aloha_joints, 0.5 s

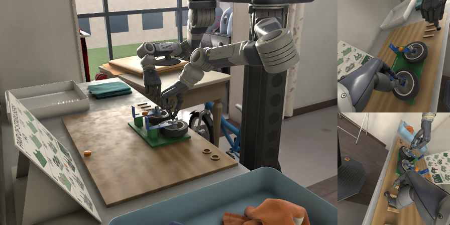R joints 100 48 -102 111 81 -80 -67, 315 -228 60, 1 0 -100, 18 98 0, 16, tips 15 25 125, 15 69 125, 6 43 75, -10 40 66, -21 39 59. L joints 50 81 -114 123 39 -48 53, 383 74 108, 1 -1 -100, -76 65 -1, 0, tips 15 -38 124, 17 -55 125, 6 -44 74, -10 -40 66, -21 -39 59. Torso joints 600. Base. Camera 876 1076 555, -40 -84 -37, -90 44 -3
[0.870, 1.422, -1.990, 2.144, 0.677, -0.831, 0.917, 0.00, 0.015, -0.038, 0.124, 0.017, -0.055, 0.125, 0.006, -0.044, 0.074, -0.010, -0.040, 0.066, -0.021, -0.039, 0.059, 1.737, 0.839, -1.778, 1.944, 1.412, -1.399, -1.172, 0.17, 0.015, 0.025, 0.125, 0.015, 0.069, 0.125, 0.006, 0.043, 0.075, -0.010, 0.040, 0.066, -0.021, 0.039, 0.059, 0.600, 0.000, 0.000, 0.000]

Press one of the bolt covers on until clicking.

[0.875, 1.396, -2.019, 2.122, 0.655, -0.821, 0.913, 0.00, 0.015, -0.038, 0.124, 0.016, -0.057, 0.126, 0.006, -0.043, 0.074, -0.010, -0.040, 0.065, -0.021, -0.040, 0.059, 1.734, 0.838, -1.779, 1.932, 1.411, -1.398, -1.177, 0.17, 0.015, 0.024, 0.124, 0.015, 0.069, 0.125, 0.006, 0.043, 0.075, -0.010, 0.040, 0.066, -0.022, 0.039, 0.060, 0.599, 0.000, 0.000, 0.000]
